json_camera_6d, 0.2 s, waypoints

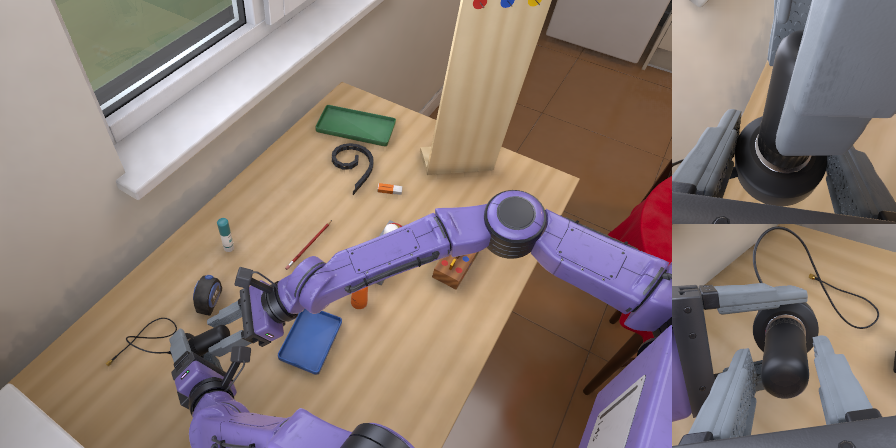R -208 197 913, -83 47 30, -20 -76 62, 45. L -259 224 935, -43 -40 81, 56 59 59, 64. Base. Camera 970, 1 -63 -78
{"right": {"position": [-0.208, 0.197, 0.913], "rotation": [-0.519, -0.458, -0.722, -0.201, -0.756, 0.624], "gripper": 0.045}, "left": {"position": [-0.259, 0.224, 0.935], "rotation": [0.710, -0.704, 0.029, 0.557, 0.586, 0.589], "gripper": 0.064}, "base": [0.000, 0.000, 0.000]}

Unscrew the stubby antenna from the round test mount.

{"right": {"position": [-0.208, 0.198, 0.913], "rotation": [-0.541, -0.540, -0.645, -0.140, -0.698, 0.703], "gripper": 0.045}, "left": {"position": [-0.259, 0.223, 0.934], "rotation": [0.711, -0.703, 0.028, 0.555, 0.585, 0.591], "gripper": 0.054}, "base": [0.000, 0.000, 0.000]}
